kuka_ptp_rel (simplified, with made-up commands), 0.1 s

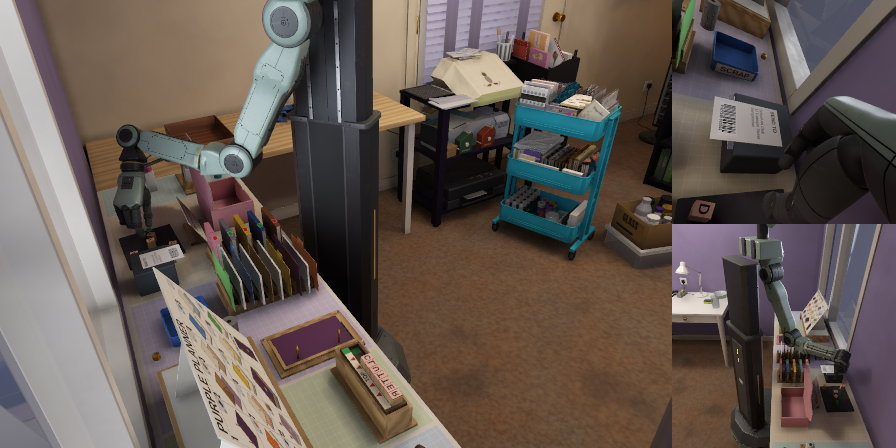R joints 80 21 80 36 -108 -92, 267 -452 124, -4 2 -100, 93 36 -3, 18, tips 20 31 148, 20 82 150, 8 53 90, -14 48 80. Torso joints 715. Base. Camera 1169 617 888, -77 -37 -52, -42 91 -4

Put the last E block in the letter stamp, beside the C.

PTP_REL {A1 1.12, A2 2.47, A3 -4.97, A4 -1.56, A5 0.92, A6 -1.43}
GRIP(17.2)
